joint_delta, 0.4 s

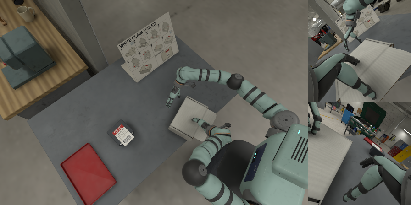R joints 82 44 -60 55 144 -85 -29, 622 -134 869, -18 14 -97, 24 97 9, 81, tips 13 -11 103, 18 90 104, 4 90 105. L joints 124 27 -102 122 76 -80 154, 410 -82 892, 2 -18 -98, -99 13 -4, 81, tips 13 11 103, 18 -89 104, 4 -89 105. Torso joints 175. Base. Camera 519 275 1887, 19 -31 -93, -84 -54 0

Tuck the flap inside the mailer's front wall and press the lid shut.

R500500500499500500499500t500500500i500500500m500500499 L503442456528427373661500t500499501i500500500m500500500 B500500500
